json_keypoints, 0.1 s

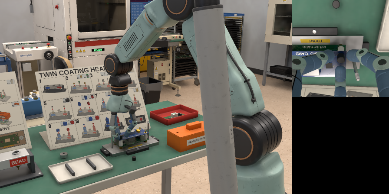R 446 -12 932, 0 0 -100, 70 71 0, 24, tips 0 -20 147, 17 10 147, -17 10 147. Base. Camera -362 715 1394, 66 -70 -29, -73 -69 0
{"arm": {"points": [446.4, -11.5, 1052.2, 430.9, -27.3, 932.2, 461.5, 3.8, 932.1], "thumb": [0.0, -19.9, 147.0], "index": [17.2, 10.0, 147.1], "middle": [-17.0, 9.8, 147.0]}, "base": [0.0, 0.0, 0.000]}

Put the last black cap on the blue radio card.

{"arm": {"points": [446.4, -11.5, 1054.2, 430.7, -27.5, 934.3, 461.7, 4.0, 934.1], "thumb": [0.0, -20.4, 147.0], "index": [17.4, 10.0, 147.1], "middle": [-18.1, 10.6, 147.2]}, "base": [-0.1, 0.2, 0.000]}
